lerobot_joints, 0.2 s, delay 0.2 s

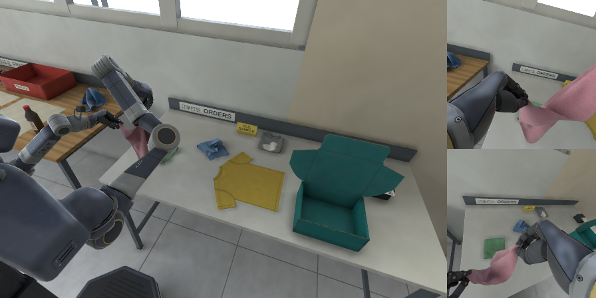R joints 4 107 -59 65 53 -111 89, 580 -13 413, 15 27 -95, 81 -59 -4, 0, tips 15 43 122, 21 55 124, 4 54 125, -12 51 122, -27 53 109. L joints 50 55 -60 114 35 -66 80, 566 130 277, 43 -66 -61, -89 -42 -17, 0, tips 15 -40 125, 22 -51 126, 4 -48 126, -12 -47 122, -28 -49 109. Torso joints 544. Base. Camera -116 -610 923, 71 23 -66, 33 -94 4
{"right_j1.pos": 4.4, "right_j2.pos": 106.8, "right_j3.pos": -58.5, "right_j4.pos": 65.4, "right_j5.pos": 53.0, "right_j6.pos": -111.2, "right_j7.pos": 89.4, "right_grip.pos": 0, "right_thumb_x.pos": 14.7, "right_thumb_y.pos": 42.6, "right_thumb_z.pos": 122.3, "right_index_x.pos": 21.1, "right_index_y.pos": 54.6, "right_index_z.pos": 124.4, "right_middle_x.pos": 4.2, "right_middle_y.pos": 53.6, "right_middle_z.pos": 124.5, "right_ring_x.pos": -12.2, "right_ring_y.pos": 50.6, "right_ring_z.pos": 122.0, "right_little_x.pos": -27.4, "right_little_y.pos": 52.6, "right_little_z.pos": 109.2, "left_j1.pos": 50.1, "left_j2.pos": 54.5, "left_j3.pos": -59.6, "left_j4.pos": 114.4, "left_j5.pos": 35.3, "left_j6.pos": -65.8, "left_j7.pos": 79.9, "left_grip.pos": 0, "left_thumb_x.pos": 14.7, "left_thumb_y.pos": -40.1, "left_thumb_z.pos": 125.2, "left_index_x.pos": 21.8, "left_index_y.pos": -51.3, "left_index_z.pos": 125.9, "left_middle_x.pos": 4.1, "left_middle_y.pos": -48.5, "left_middle_z.pos": 126.2, "left_ring_x.pos": -12.1, "left_ring_y.pos": -47.0, "left_ring_z.pos": 121.5, "left_little_x.pos": -27.9, "left_little_y.pos": -48.6, "left_little_z.pos": 109.2, "t1.pos": 544.1, "forward.pos": 0.0, "left.pos": 0.0, "turn_left.pos": 0.0}

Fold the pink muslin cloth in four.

{"right_j1.pos": 7.1, "right_j2.pos": 105.7, "right_j3.pos": -57.7, "right_j4.pos": 67.8, "right_j5.pos": 59.1, "right_j6.pos": -111.3, "right_j7.pos": 86.2, "right_grip.pos": 0, "right_thumb_x.pos": 15.3, "right_thumb_y.pos": 45.0, "right_thumb_z.pos": 121.6, "right_index_x.pos": 20.9, "right_index_y.pos": 52.1, "right_index_z.pos": 123.5, "right_middle_x.pos": 4.2, "right_middle_y.pos": 54.4, "right_middle_z.pos": 124.5, "right_ring_x.pos": -12.2, "right_ring_y.pos": 50.6, "right_ring_z.pos": 122.1, "right_little_x.pos": -27.3, "right_little_y.pos": 52.5, "right_little_z.pos": 109.2, "left_j1.pos": 54.1, "left_j2.pos": 61.8, "left_j3.pos": -57.6, "left_j4.pos": 114.9, "left_j5.pos": 44.8, "left_j6.pos": -69.7, "left_j7.pos": 70.4, "left_grip.pos": 0, "left_thumb_x.pos": 15.7, "left_thumb_y.pos": -51.5, "left_thumb_z.pos": 121.7, "left_index_x.pos": 20.6, "left_index_y.pos": -43.3, "left_index_z.pos": 123.0, "left_middle_x.pos": 4.4, "left_middle_y.pos": -44.5, "left_middle_z.pos": 124.2, "left_ring_x.pos": -12.1, "left_ring_y.pos": -47.0, "left_ring_z.pos": 121.5, "left_little_x.pos": -27.9, "left_little_y.pos": -48.5, "left_little_z.pos": 109.2, "t1.pos": 544.2, "forward.pos": 0.2, "left.pos": 0.2, "turn_left.pos": 0.0}
